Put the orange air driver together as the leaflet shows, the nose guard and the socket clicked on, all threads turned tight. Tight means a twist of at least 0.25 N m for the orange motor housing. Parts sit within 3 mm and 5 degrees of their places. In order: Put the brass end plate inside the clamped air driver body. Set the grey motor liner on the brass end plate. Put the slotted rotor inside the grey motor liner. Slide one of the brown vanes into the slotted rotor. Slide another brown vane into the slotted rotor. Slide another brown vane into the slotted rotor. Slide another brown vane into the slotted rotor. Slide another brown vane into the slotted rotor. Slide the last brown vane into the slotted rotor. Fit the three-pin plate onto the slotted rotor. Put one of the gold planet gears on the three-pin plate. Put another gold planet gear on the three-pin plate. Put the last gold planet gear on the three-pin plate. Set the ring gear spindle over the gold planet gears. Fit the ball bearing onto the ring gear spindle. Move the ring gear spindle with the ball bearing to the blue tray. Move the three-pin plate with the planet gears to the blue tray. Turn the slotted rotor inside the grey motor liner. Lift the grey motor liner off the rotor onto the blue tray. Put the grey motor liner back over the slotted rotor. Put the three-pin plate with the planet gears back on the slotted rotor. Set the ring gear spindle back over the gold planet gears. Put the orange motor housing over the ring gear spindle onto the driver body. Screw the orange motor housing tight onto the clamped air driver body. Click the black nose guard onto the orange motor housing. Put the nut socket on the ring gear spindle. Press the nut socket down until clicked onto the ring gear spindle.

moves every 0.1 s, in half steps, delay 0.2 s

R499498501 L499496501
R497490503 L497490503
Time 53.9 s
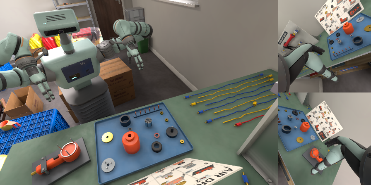C540 R399583355500600500560500420081t513490603i518589604m503590605e319562347 L486593414500600500440500580081t513510603i518411604m503410605e506572495

R496476504499500499500e494478508 L496476504499500499500e494476505
R495462507e489456515 L496462504e489454512
R495448507e491446517 L495448507e488444511
R496446504e495448515 L495446507e490448507
R499454501e495454513 L499454501e491456502
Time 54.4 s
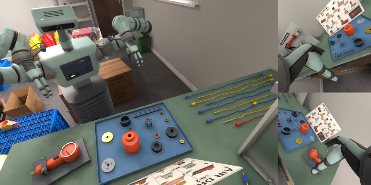C540 R398577356500600499560499420081t513490603i518589604m503590605e317556349 L485587415500600499440501580081t513510603i518411604m503410605e505567497

R501464499e495460510 L500464497e494462503
R501466499e497462508 L500464497e494462503
R499462501e495460510 L500462500e493460504
R497462503e495460510 L497462503e493462504
R499464501e497462508 L497464503e494464503
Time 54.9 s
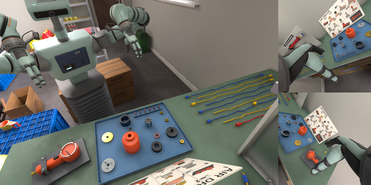C540 R398565356500600500560500420081t513490603i518589604m503590605e315543352 L485575415500600500440500580081t513510603i518411604m503410605e502554499

R500466500e498462507 L500466500e494464503
R500466500e497460508 L501466499e494460503
R500470497e497460508 L500468500e494460503
R500478497500500500500e497466506 L500478500500500500500e496468501
R500492500 L500492500e497484497
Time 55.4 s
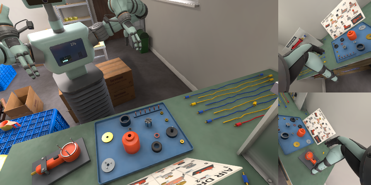C540 R398556356500600500560499420081t513490603i518589604m503590605e314532355 L486566415500600500440500580081t513510603i518411604m503410605e500542500

hold
hold
R500494500500500500500 L500494500500500500500
hold
B500501500
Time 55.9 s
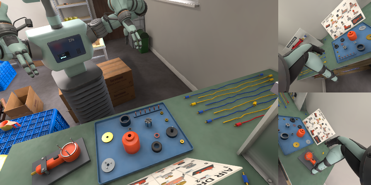C540 R399555355500600500560500420081t513490603i518589604m503590605e314528356 L486565414500600500440500580081t513510603i518411604m503410605e500538501

B502506501
B506514502
B511523503
B515532505
B518541506
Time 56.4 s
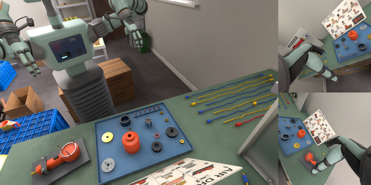C540 R402554356501600500560500420081t513490603i518589604m503590605e317527357 L489564416501600500440500580081t513510603i518411604m503410605e503538502

B520548507
B523553508
L497496506 B524557508
B525560509
B526561509
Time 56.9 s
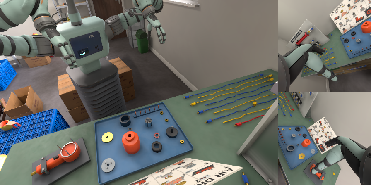C540 R433554364500600500562500422081t513490603i518589604m503590605e345527361 L518565425500600500438500578081t513510603i518411604m503410605e526538511

B526560509
B526558508
B524555508
B522550508
B519544507
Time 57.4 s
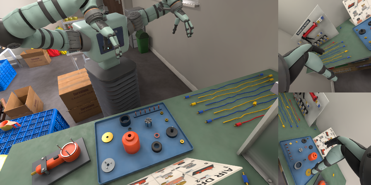C540 R472554375500600500565500424081t513490603i518589604m503590605e383527369 L555565439500600500435500576081t513510603i518411604m503410605e560538525

B516537505
R490498498 B512528504
B508519503
B504509501
hold
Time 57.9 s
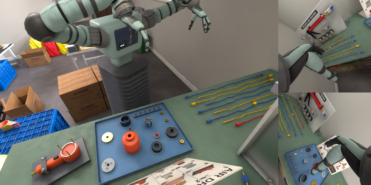C540 R496554383500600500567500425081t513490603i518589604m503590605e409528375 L578565449500600500433500575081t513510603i518411604m503410605e583538535

hold
hold
hold
hold
hold
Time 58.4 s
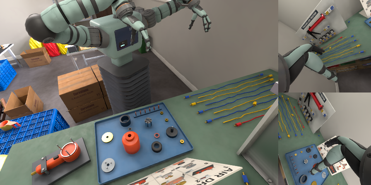C540 R496554382500600500567500425081t513490603i518589604m503590605e412527376 L578564448500600500433500575081t513510603i518411604m503410605e585538536

hold
hold
hold
hold
hold
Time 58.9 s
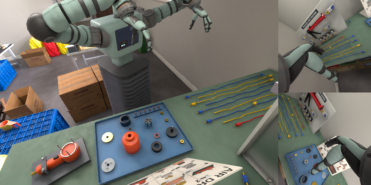C540 R497554383500600500567500425081t513490603i518589604m503590605e412527376 L578565449500600500433500575081t513510603i518411604m503410605e585538536

hold
hold
hold
R497496503
R496494504
hold
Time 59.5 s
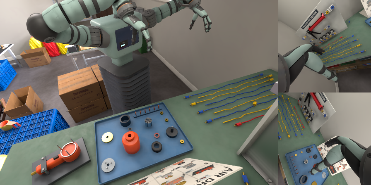C540 R497554383500600500567500425081t513490603i518589604m503590605e412527376 L578565449500600500433500575081t513510603i518411604m503410605e585538536

hold
hold
hold
Ri501500500
R499498501m501500500
Ri502500500m502500500
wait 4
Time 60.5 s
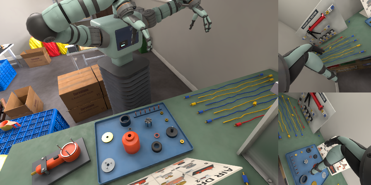C540 R497554383500600500567500425081t513490603i520589604m505590605e412527376 L578565449500600500433500575081t513510603i518411604m503410605e585538536

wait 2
R501500507506500497500
R509506516515500492500
R514512525525500488500
R519516536535502485500e503520492
R523516549548506481500e500522492
R527510559561508477500e501532489
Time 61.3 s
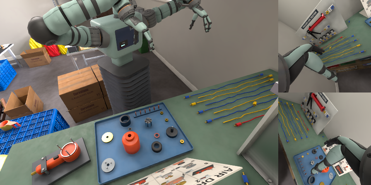C540 R499556387506599514567506426081t513490603i520589604m505590605e412530375 L578565449500600500433500575081t513510603i518411604m503410605e585538536

R529502568575512475500e501544486
R530488572589518476500e498548486
R529470571603524477500e492556485
R525446561619530479500e489562488
R521426538634534484500e482564492
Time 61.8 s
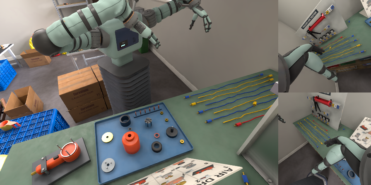C540 R509556407530565570562542434081t513490603i520589604m505590605e412539372 L578565449500600500433500575081t513510603i518411604m503410605e585538536

R515410505648538490500
R509400465660540498500
R500406419673538503500
R488426373680536505500
R476460336682534505500
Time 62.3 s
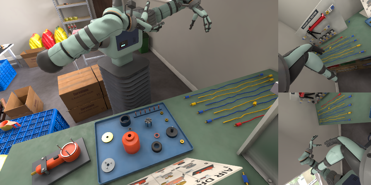C540 R515530407561452563555583510081t513490603i520589604m505590605e407556370 L578565449500600500433500575081t513510603i518411604m503410605e585538536

R458502314681532500500
R440546306677534496500
R423586316667538494500
R409618340656542494500e443540538
R397640372645546493500e444534540
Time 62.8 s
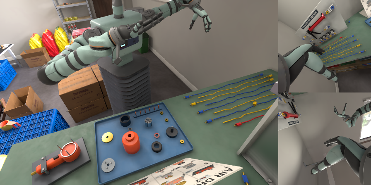C540 R504531356563457435570494571081t513490603i520589604m505590605e394574375 L578565449500600500433500575081t513510603i518411604m503410605e585538536

R390652408633548495500e447524540
R387652443620548499500e451514539
R386644476610548503500e456508537
R392628503599546505500e459500535
R400610523588542504500e460490533
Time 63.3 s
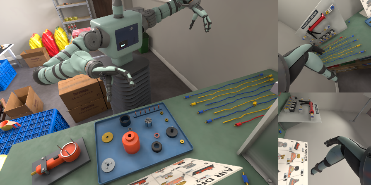C540 R474573328528559425582445487081t513490603i520589604m505590605e378580387 L578565449500600500433500575081t513510603i518411604m503410605e585538536

R410590535576540507500e465488529
R421570541565534509500e475488523
R436552542552528510500e481486517
R449538539541522509500e485486513
R460526533531518507500e488486511
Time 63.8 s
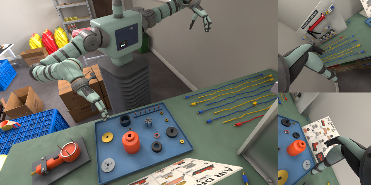C540 R449601337506598479568480430081t513490603i520589604m505590605e368580396 L578565449500600500433500575081t513510603i518411604m503410605e585538536

R473514524521512505500e494490505
R485504513511506503500
R494500505
hold
hold
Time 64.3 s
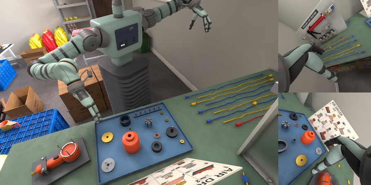C540 R441607344500600500560500420081t513490603i520589604m505590605e364578399 L578565449500600500433500575081t513510603i518411604m503410605e585538536

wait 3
R500496503
hold
hold
R501516504t500503501i500494501m500497500
R501540504501500499500t500504501i500492501m500495500
R500560503t500504501m500495500
R497574503t500505501m500495500
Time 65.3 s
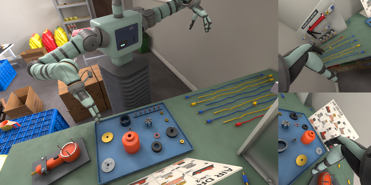C540 R441609344500600500560500420081t513490603i520588605m505589605e364579399 L578565449500600500433500575081t513510603i518411604m503410605e585538536

R497584503t500505501i500498500m500498500
R500588503t500519502i500491501m500491500e513562518
R500582503t500502500i500499500m500499500e516560518
R500572503t500513501i500494501m500492500e516550518
R500556503t500493498i500505499m500502500e513538515
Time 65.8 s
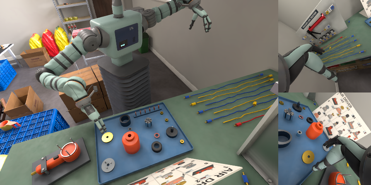C540 R441630344500600501560500420069t513499605i520579606m505582605e366592404 L578565449500600500433500575081t513510603i518411604m503410605e585538536

R500542503
R500520503
R500504503
Rt500498500i500501500
R499496501
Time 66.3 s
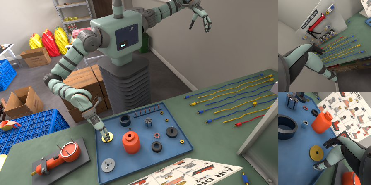C540 R441645344500600500560500420068t513499605i520580605m505580605e368601408 L578565449500600500433500575081t513510603i518411604m503410605e585538536

hold
hold
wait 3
R511506498
R520516495
R513520496
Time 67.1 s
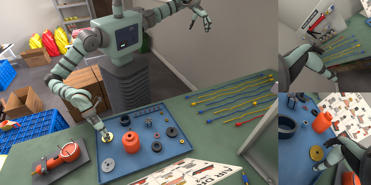C540 R441645344500600500560500420071t513497604i520581605m505581605e368601408 L578565449500600500433500575081t513510603i518411604m503410605e585538536

R504520499499500501500
R501516501
R500508503
R499502501
hold
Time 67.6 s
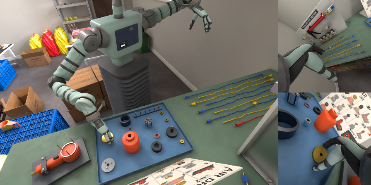C540 R444651343500600500560500420071t513497604i520581605m505581605e372605407 L578565449500600500433500575081t513510603i518411604m503410605e585538536

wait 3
Rt500505500i500494500m500495500
hold
Rt500505500i500494500m500495500
Rt500505500i500494500m500495500
Rt500505500i500494500m500495500
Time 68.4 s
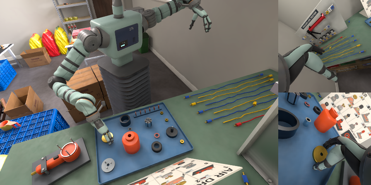C540 R444651343500600500560500420064t513501605i520577605m505578605e372606407 L578565449500600500433500575081t513510603i518411604m503410605e585538536

Rt500505500i500494500m500495500
Rt500504500i500495500m500495500
Rt500499500i500500501m500495500
Rt500499500i500501500m500495500
Rm500495500
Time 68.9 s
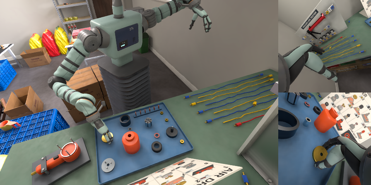C540 R444651343500600500560500420053t513506605i520570605m505572605e372606407 L578565449500600500433500575081t513510603i518411604m503410605e585538536

Rt500502500m500499500
Rt500508500i500498500m500499500
Rt500512499i500496500m500497499
Rt500513499i500495500m500496499
Ri499494500m500494499
Rm500493499
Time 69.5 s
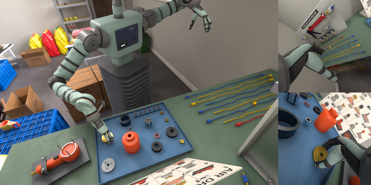C540 R444651343500600500560500420050t513507604i520570605m505569605e372606407 L578565449500600500433500575081t513510603i518411604m503410605e585538536

R500496503
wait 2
R499474501500502500500
R499448501500504500500
R499426501500510500500
R499410501500516500500
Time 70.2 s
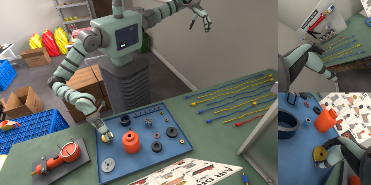C540 R444650343500600500559500419049t513507604i520570605m505569605e371605407 L578565449500600500433500575081t513510603i518411604m503410605e585538536

R492402497500518500500
R478402490500520500500e488448478 L500498503
R456416478500524500500e485454489
R438434467500530500500
R427458461500532500500
